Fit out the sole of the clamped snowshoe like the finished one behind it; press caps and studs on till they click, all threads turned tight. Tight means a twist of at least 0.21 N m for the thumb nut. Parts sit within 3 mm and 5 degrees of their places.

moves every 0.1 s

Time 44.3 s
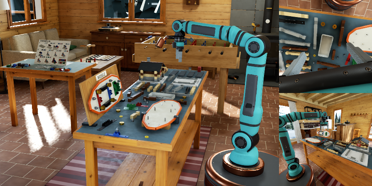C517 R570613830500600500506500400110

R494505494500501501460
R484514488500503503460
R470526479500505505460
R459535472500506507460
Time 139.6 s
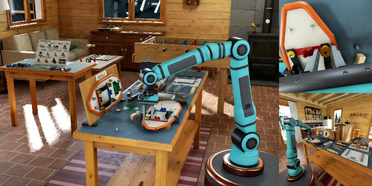C517 R515671704500600500401500512034

R501499500500426501500
R501498500500426501500
R501498500500426501500
R501498500500425500500
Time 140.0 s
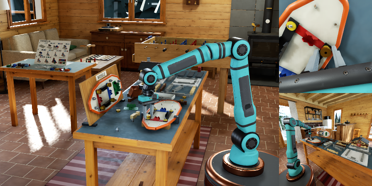C517 R515671703500600500424500435034

R500499501500425500500
R500499501500425500500
R501499501499425500500
R501499500499425500500
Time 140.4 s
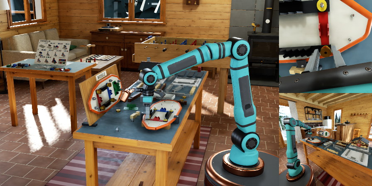C517 R515671703500600501498501400034

R501499500499426500500
R501499500500426500500
R501499501500426500500
R501498501500425500500
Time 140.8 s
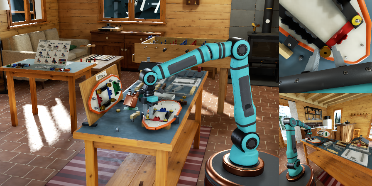C517 R515671703500600501572500431034

R501498501499425500500
R500499501499425500500
R500499500500425500500
R500499500500425500500
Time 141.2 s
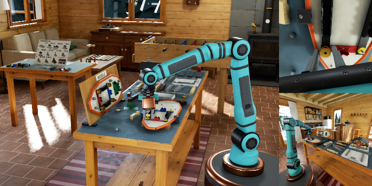C517 R515671704500600500600500497034

R501499500500426500500
R501499501500426499500
R501499501500437499500
R501499501501453500466
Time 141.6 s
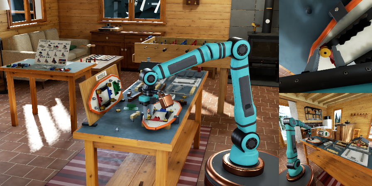C517 R515671704500600500563500578034

R501499500500472500500
hold
hold
R501499501500499500500
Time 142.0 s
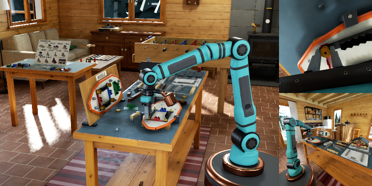C517 R515671703500600500542500591025

hold
hold
R501499501500504500500
R501499501500523500500
R501499501500546500500
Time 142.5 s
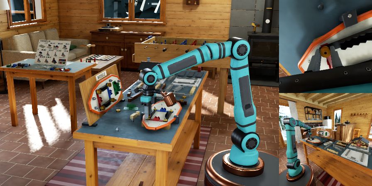C517 R515671703500600500547500588025

R501499501500564500500
R501499501500572500500
R501499501500575500500
R501499501500575500500
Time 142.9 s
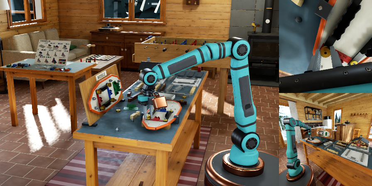C517 R515671703500600500594500534025

R501499501500575500500
R501499501500575500500
R501499501500575500500
R501499501500575500500
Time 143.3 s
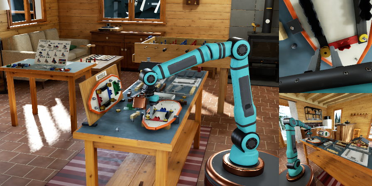C517 R515671703500600500592500462025

R501499501500574500500
R501499501500574500500
R501499501500574500500
R501499501500575500500
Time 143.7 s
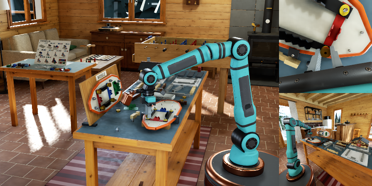C517 R515671703500600500524500403025

R501499501500575500500
R501499501500575500500
R501499501500575500500
R501499501500575500500
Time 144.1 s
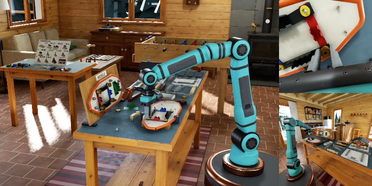C517 R515671703500600500453500412025

R501499501500575500500
R501499501500575500500
R501499501500575500500
R501499501500574500500
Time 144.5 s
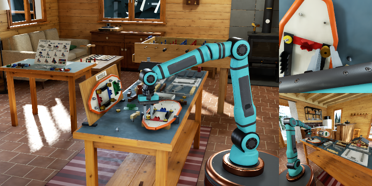C517 R515671703500600500403500476025

R501499501500574500500
R501499501500574500500
R501499501500574500500
R501499501500561500500
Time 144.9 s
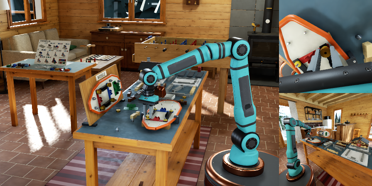C517 R515671703500600500423500563025

R501499501500544500510
R501499501500524500509
R501498501500511500500
hold
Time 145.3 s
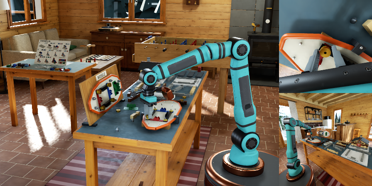C517 R515671703500600500453500588034

R501499500500499500500
R501499500500481500500
R501499500500458500500
R501499501500439500500
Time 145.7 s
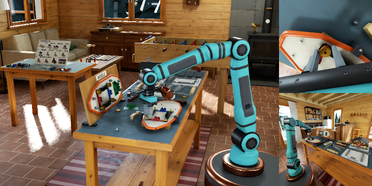C517 R515671703500600500440500580034

R501499501500429500500
R501499501500426501500
R501498500500425501500
R501498500500425501500
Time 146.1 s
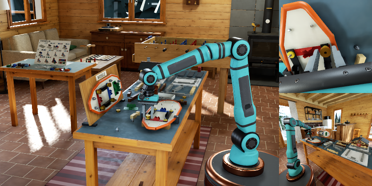C517 R515671704500600500401500512034

R501498500500426501500
R501499500500426500500
R501499501500426500500
R501499501500425500500
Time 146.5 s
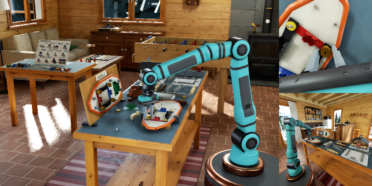C517 R515671703501600500424501435034

R500499501500425501500
R501499500499425501500
R501499500499425501500
R501499500500425500500
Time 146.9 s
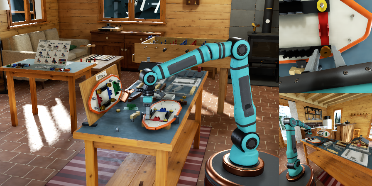C517 R515671703500600500498500400034

R501498501500426500500
R501499501500426500500
R501498501499426500500
R500499500499425500500
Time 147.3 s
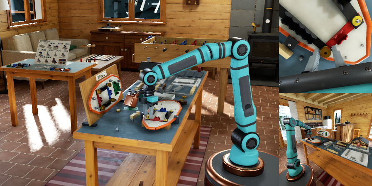C517 R515671704500600500572500431034

R500499500500425500500
R500499500500425500500
R501499501500425500500
R501498501500425500500
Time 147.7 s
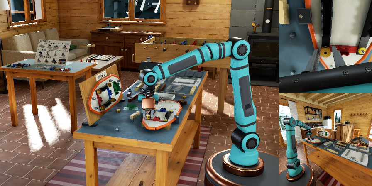C517 R515671703500600500600500508034

R501499501500426500500
R501499500500426500500
R501499500500437499500
R501499500501453499466
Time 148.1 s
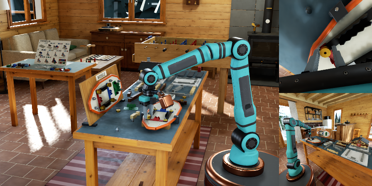C517 R515671703499600500563501578034

R501499500501472500500
hold
R501499501500495500500
hold
